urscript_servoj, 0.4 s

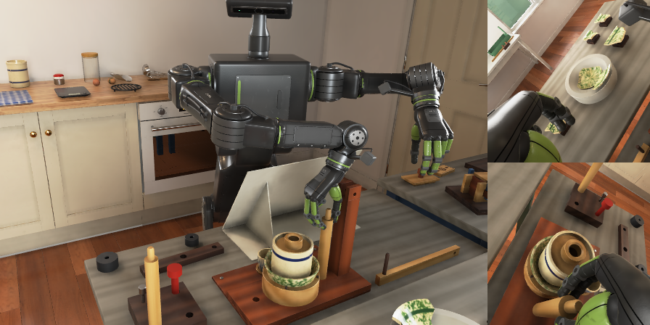R joints 83 -13 -94 77 -104 109 -5, 404 111 954, 7 24 -97, 12 -97 -23, 21, tips 13 29 124, 24 64 125, 6 67 126, -10 43 56, -22 41 51. L joints 92 87 -77 127 79 -71 34, 410 336 1099, 0 0 -100, -99 14 0, 54, tips 15 -12 124, 24 -81 126, 6 -82 125, -10 -40 66, -22 -39 60. Torso joints 467. Base. Camera 1284 -286 1483, -91 18 -37, 19 98 3
servoj([1.4539, -0.2193, -1.6413, 1.3490, -1.8071, 1.9055, -0.0924]) # right
rq_move(199) # right
set_thumb([0.013, 0.029, 0.124]) # right
set_index([0.024, 0.064, 0.125]) # right
set_middle([0.006, 0.067, 0.126]) # right
set_ring([-0.010, 0.043, 0.056]) # right
set_little([-0.022, 0.041, 0.051]) # right
servoj([1.6082, 1.5137, -1.3439, 2.2110, 1.3754, -1.2352, 0.5979]) # left
rq_move(110) # left
set_thumb([0.015, -0.012, 0.124]) # left
set_index([0.024, -0.081, 0.126]) # left
set_middle([0.006, -0.082, 0.125]) # left
set_ring([-0.010, -0.040, 0.066]) # left
set_little([-0.022, -0.039, 0.060]) # left
set_torso([0.467])
set_base([0.000, 0.000, 0.0000])

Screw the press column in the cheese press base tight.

servoj([1.4607, -0.2616, -1.6423, 1.2245, -1.6780, 1.9186, 0.1940]) # right
rq_move(239) # right
set_thumb([0.020, 0.055, 0.114]) # right
set_index([0.022, 0.052, 0.121]) # right
set_middle([0.006, 0.051, 0.119]) # right
set_ring([-0.011, 0.044, 0.056]) # right
set_little([-0.021, 0.041, 0.051]) # right
servoj([1.6075, 1.5148, -1.3445, 2.2127, 1.3745, -1.2343, 0.5987]) # left
set_index([0.023, -0.082, 0.126]) # left
set_little([-0.021, -0.039, 0.060]) # left
